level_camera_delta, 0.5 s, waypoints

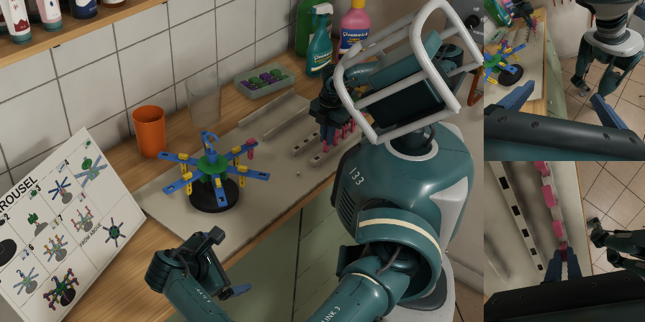R 246 1012 1346, 0 100 0, 73 0 -69, 11. L -27 906 781, 53 59 61, 48 38 -79, 110. Base. Camera 1091, 0 63 78, 100 0 0

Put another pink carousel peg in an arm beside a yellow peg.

R465439471500471500489 L500500500 B500500500
